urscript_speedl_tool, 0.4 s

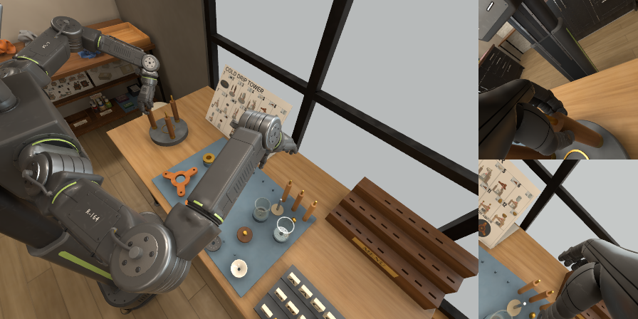R 113 484 396, 0 100 0, 74 0 67, 81, tips 13 -10 103, 18 89 104, 3 90 105, -11 90 102, -24 88 86. L -401 672 815, 1 100 -1, 30 0 95, 18, tips 15 -24 104, 20 -54 105, 5 -54 104, -8 -35 48, -18 -34 43. Base. Camera 820, 2 78 62, 100 -3 0

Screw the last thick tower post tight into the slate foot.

speedl(in_tool([-0.004, 0.000, 0.001, 0.00, 0.00, 0.00]), a=5) # right
rq_move(0) # right
set_thumb([0.000, 0.000, 0.000]) # right
set_index([0.000, 0.000, 0.000]) # right
set_middle([0.000, 0.000, 0.000]) # right
set_ring([0.000, 0.000, 0.000]) # right
set_little([0.000, 0.000, 0.000]) # right
speedl(in_tool([0.001, 0.002, -0.002, 0.02, 0.00, 0.97]), a=5) # left
rq_move(243) # left
set_thumb([0.000, 0.000, 0.000]) # left
set_index([0.000, 0.000, 0.000]) # left
set_middle([0.000, -0.003, -0.001]) # left
set_ring([0.000, 0.000, 0.000]) # left
set_little([-0.001, -0.002, -0.003]) # left
set_base([0.000, 0.000, 0.000])
